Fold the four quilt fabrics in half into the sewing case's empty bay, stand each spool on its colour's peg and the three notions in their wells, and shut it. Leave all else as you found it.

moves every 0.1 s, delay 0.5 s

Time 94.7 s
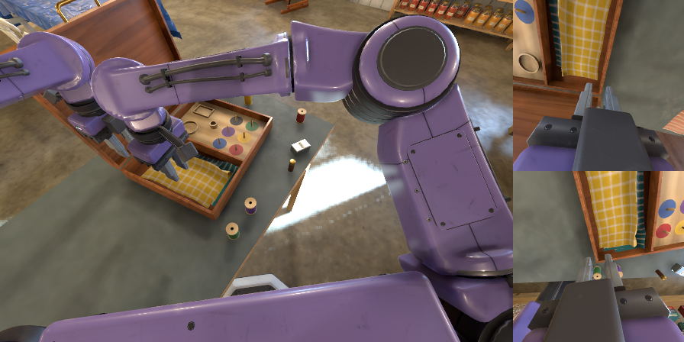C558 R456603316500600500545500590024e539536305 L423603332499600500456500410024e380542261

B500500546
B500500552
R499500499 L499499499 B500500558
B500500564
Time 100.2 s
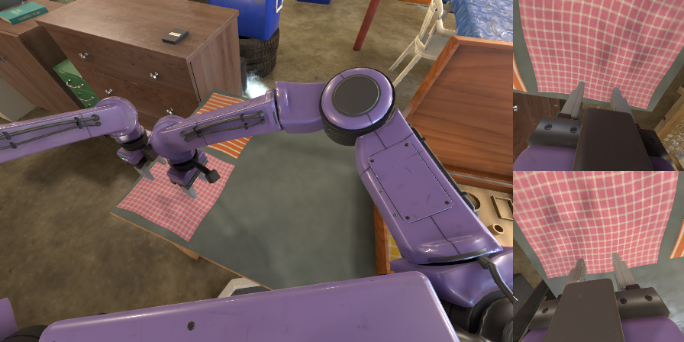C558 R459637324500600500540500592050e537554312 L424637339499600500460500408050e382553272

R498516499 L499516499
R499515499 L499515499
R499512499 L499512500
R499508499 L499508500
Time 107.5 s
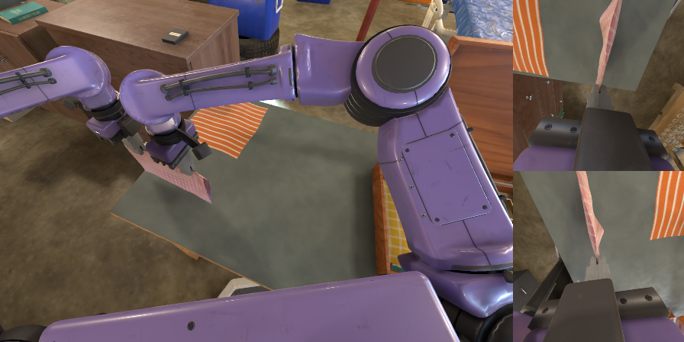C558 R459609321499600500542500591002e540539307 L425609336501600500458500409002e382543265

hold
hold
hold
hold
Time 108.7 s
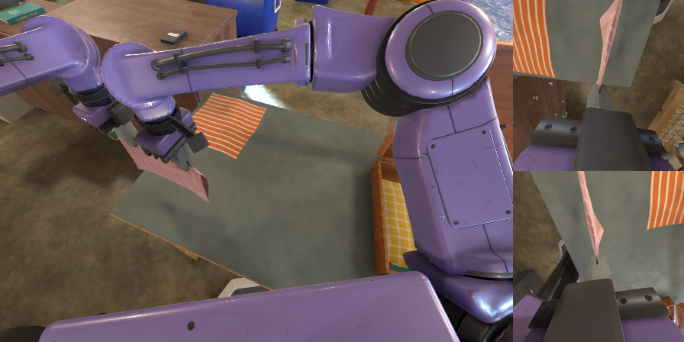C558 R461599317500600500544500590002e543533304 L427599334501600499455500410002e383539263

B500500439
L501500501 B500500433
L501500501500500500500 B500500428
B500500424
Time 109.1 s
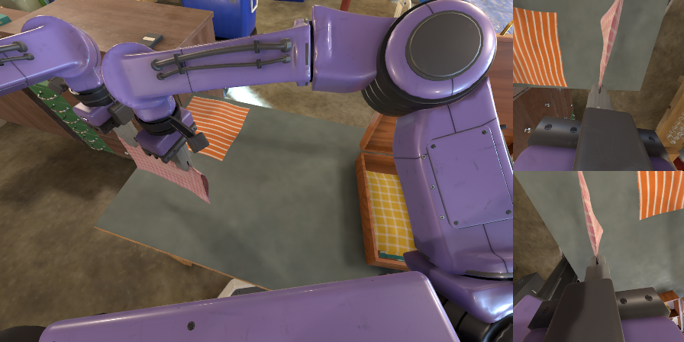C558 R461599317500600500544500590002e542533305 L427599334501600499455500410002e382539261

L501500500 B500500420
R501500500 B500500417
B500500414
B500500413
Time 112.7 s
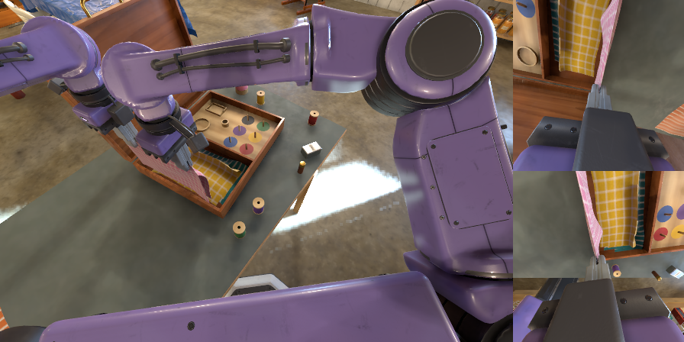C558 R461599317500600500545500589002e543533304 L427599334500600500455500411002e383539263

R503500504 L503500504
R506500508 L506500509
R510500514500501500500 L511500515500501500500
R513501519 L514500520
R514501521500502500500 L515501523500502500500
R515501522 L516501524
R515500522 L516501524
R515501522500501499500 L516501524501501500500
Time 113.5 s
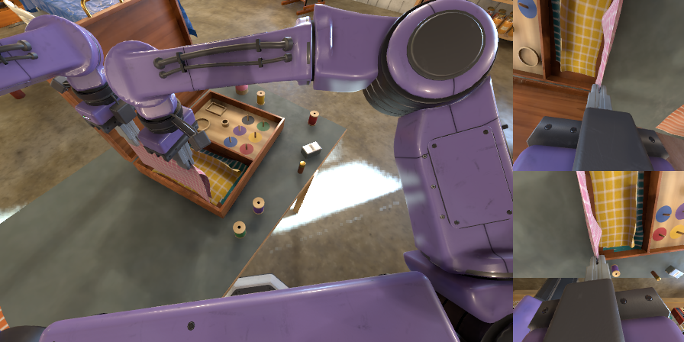C558 R461599318500600500545500589002e544533304 L428599335500600500455500411002e384538264

R515501522500502499500e510506506 L516501524501502500500
R515501522 L516501524
R515500522 L516501524
R515501522500501500500 L516501524500501500500
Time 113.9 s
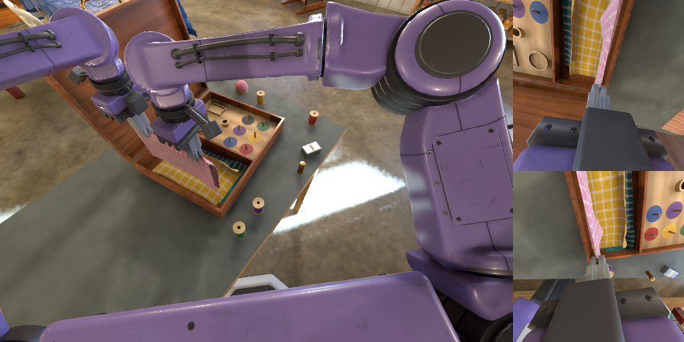C558 R466600325499600500547500588002e547533305 L433600343500600499454499411002e389537270

R515502523 L515502523500501500500
R514505522500502500500 L514505523e519509519
R513511520 L512511521501501500500
R510517517 L511517518
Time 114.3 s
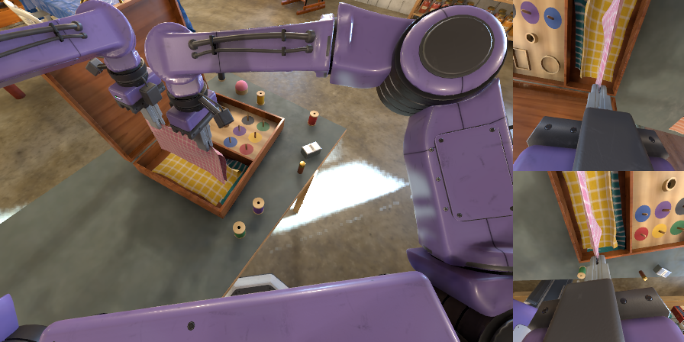C558 R471600332500600500548500588002e550535307 L438600351500600500452500412002e396537277

R507521513501500500500 L508521513
R504523508 L505523508
R500524499503500499500e500509504 L500523499502500499500
R496523492504500498500 L495522492504500498500
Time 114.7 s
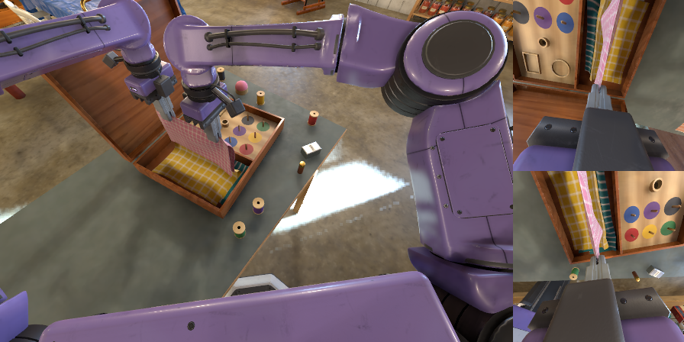C558 R475601339500600500549500587002e553537309 L442601357500600499451499413002e403538284

R493521486504500497500 L492522486505500497500
R491520484504500497500 L491521484505500497500
R490520483504500497500 L491520483505500497500
R491520484505500498500 L491520484504500497500
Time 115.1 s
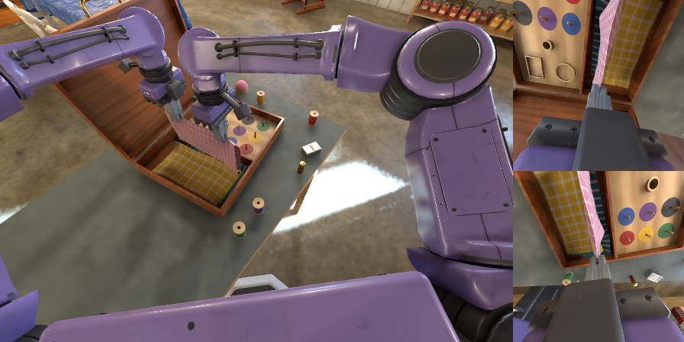C558 R478608344500600500549500587002e554540310 L446608362500600500451500413002e406542288

R491521483505500498500 L491520484504500498500
R491520484505500498500e488503499 L491520484504501498500e477510485
R491520483504500497500 L491520483505501498500
R491519483505500497500 L490520483505500497500
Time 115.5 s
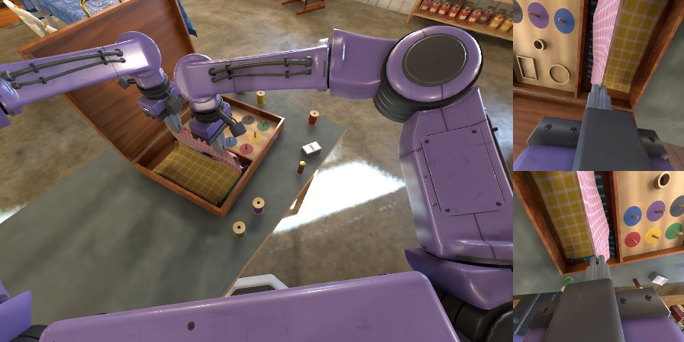C558 R476615340503600505549494587002e552541311 L443615359503600505451506413002e401543286

R491519483505500497500 L490519483505500496500
R491519483506500497500 L490519483506500496500
R491518483507500497500 L490518482506500496500
R491518483507500496500 L491518483507500496500
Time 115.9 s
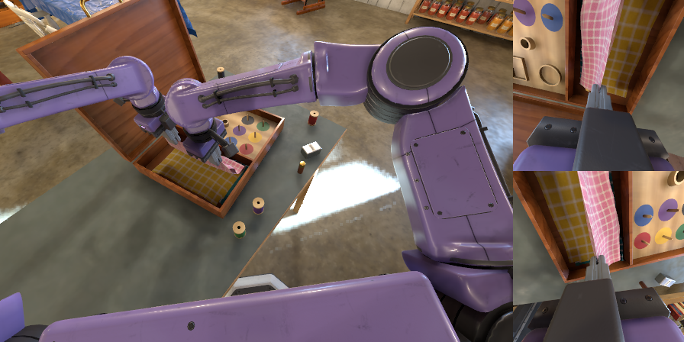C558 R473621335506599510549488586002e548541310 L440621353505599510451511414002e393545281

R491518483507500496500 L491518483507500496500
R491517483507500496500 L491518483507500496500
R492515485506500497500 L492515486506500497500
R494511489505500498500 L494511489504500498500
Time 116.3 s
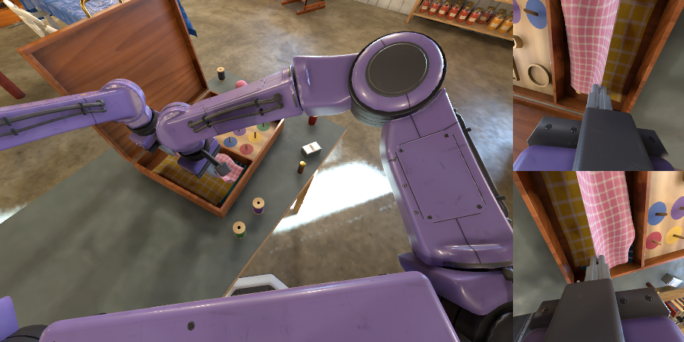C558 R470628329509598516549481585002e542542309 L437628348510598516451519415002e386549275

R497507493e492504498 L497506493503500499500
Re497503500
hold
R500500500
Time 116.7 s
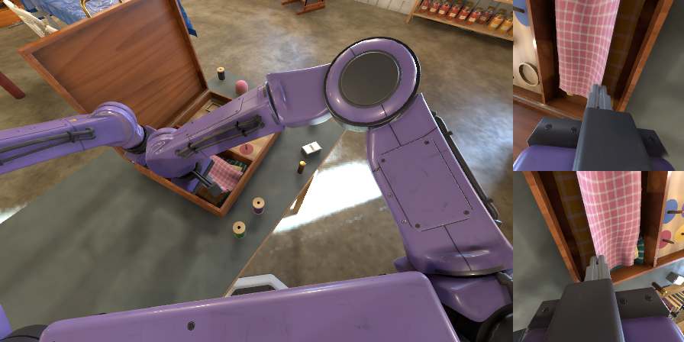C558 R467634324514596524548473584002e534541306 L434634342514596524453528416002e379553267

L500500500
hold
R500500500501500499516 L500500500501500499516
R500500499502500498500 L500500499502500499500
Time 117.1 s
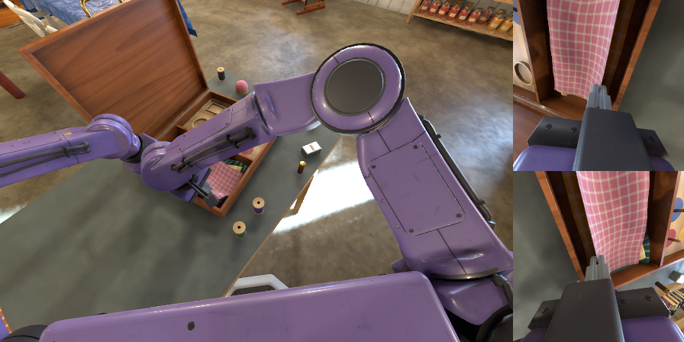C558 R466636322515595527547469583002e530542304 L433636340515595527453531417002e376556263

R499500498504500497500 L499500498503500498500
R498499497505500497500e491502496 L498500497504500497500
R498499498505500497500 L498500498504500497500
hold
hold
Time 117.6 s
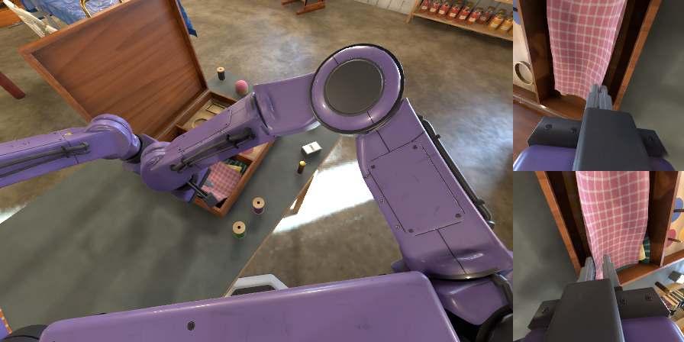C558 R465636322515595527547469582018e530542304 L433636340516595528453532418018e376556263

hold
R501500500
hold
R500499499 L500499499
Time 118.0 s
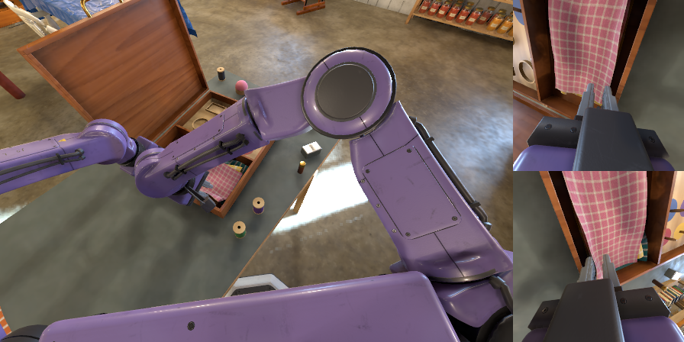C558 R465636321519593532546463581018e528542303 L433636339518593531454536419018e374557260

R499495497 L498495497501500500500
R497489493 L496489493
R495481488 L494481489
R493474485 L493474485
R493471485496500502500e507488497 L493471485497500502500
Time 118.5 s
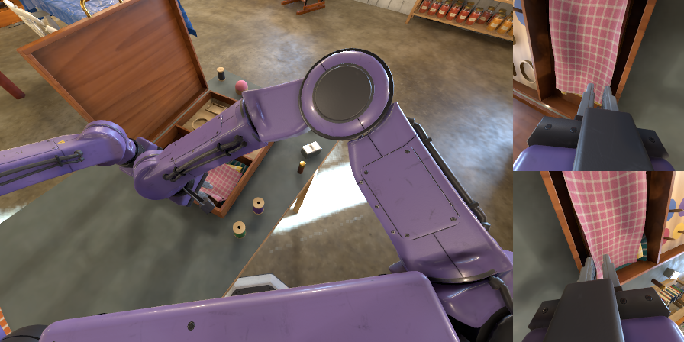C558 R465636321519593533546462581018e527542302 L432636339519593532454537419018e373558259

R494471487493500504500e514491503 L494470486493500504500
R495470489489500506500e521494508 L495470489489500506500e504486503
R496469490487500507500e523494509 L497469490487500508500e508482509
R496467490486500508500e524495509 L497467490486500508500
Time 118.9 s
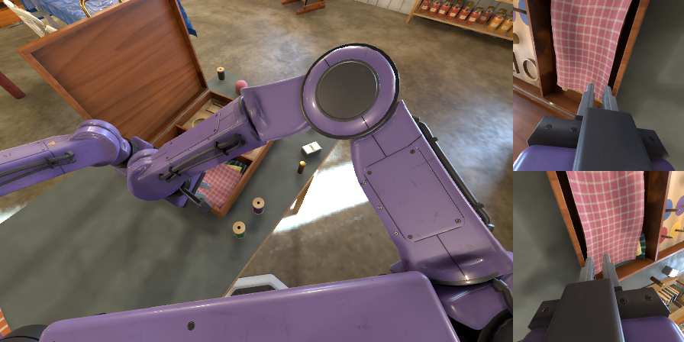C558 R464632318519593533546462581018e527540301 L431632337519593533454538419018e372558256

R496465489486500508500e524495508 L496464489486500508500
R496464488486500508500e522496507 L496463489486500508500
R497465489487500508500e520497506 L497463489486500508500
R497470491488500507500 L498468491488500507500
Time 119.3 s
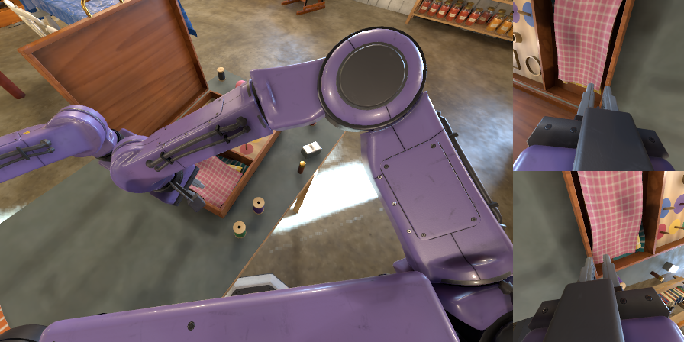C558 R462623314515596525547471583018e530537301 L429623333515595526453530417018e371556252

R498476493491500505500 L498475493490500505500
R498485496494500503500 L498485495494500503500
hold
R499498499 L499498499499500501500
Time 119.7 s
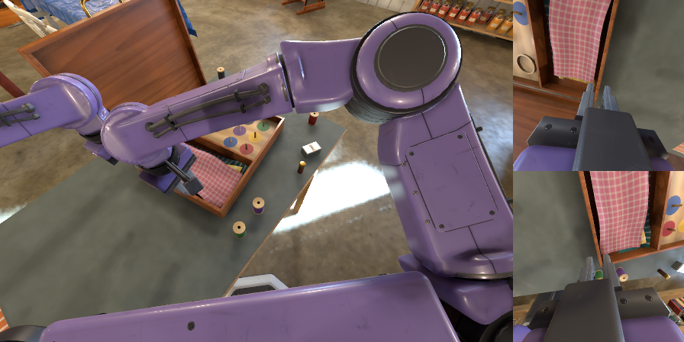C558 R460611311506599510549488586018e538535304 L428611329506599511451513414018e375549255

hold
hold
hold
B497500503
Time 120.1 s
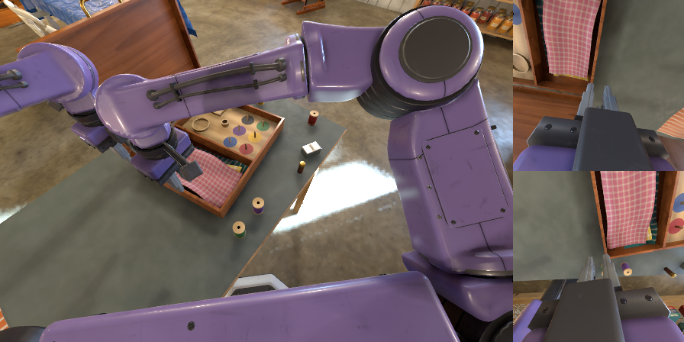C558 R460604309500600501549499587018e542534305 L427604327501600502451502413018e378542258

B487500513
B471499527
B456498542
R499497492 L499497492 B446498551
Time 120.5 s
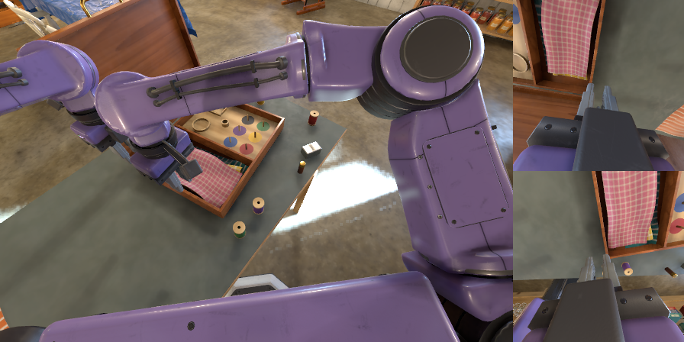C558 R460603308500600500549500587018e542534305 L427603327500600501451501413018e379541258

L499497494 B442497554
B444497552
B451498546
B463499532
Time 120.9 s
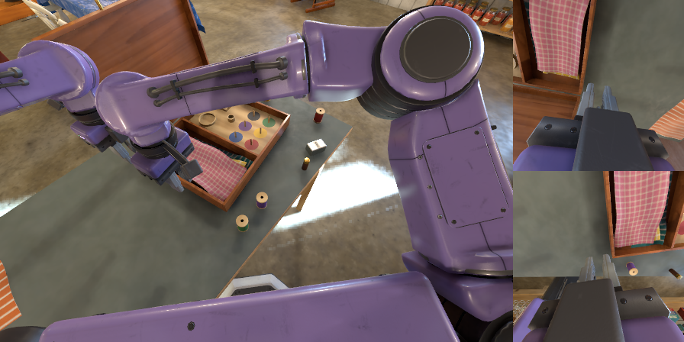C558 R460604308500600499549501587018e543534304 L427604326500600500451500413018e379541260

B479499519
R501501504 B494500508
L502502505 B501500508
B501500516
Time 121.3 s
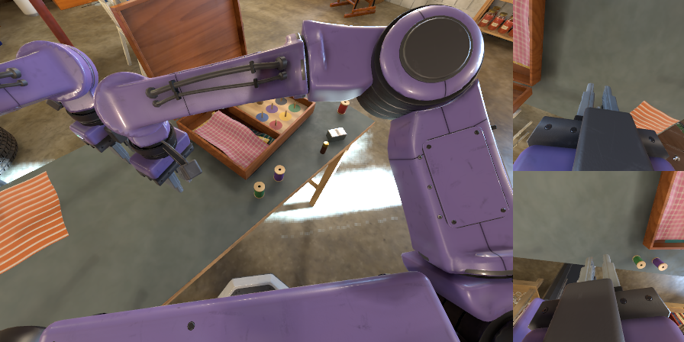C557 R460603308500600500549500587018e543534306 L427603327500600501451501413018e379542259

B500500527
L499498496 B500500536
B500500545
L498500500 B500500552
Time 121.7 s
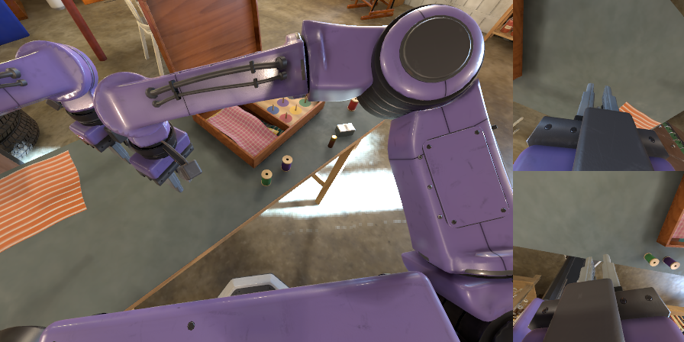C557 R459603309500600501549500587018e542534305 L426603327500600501451501413018e379542259

L499501501 B500500559
R499500500500499500500 B500500565
B500500571
B500500576
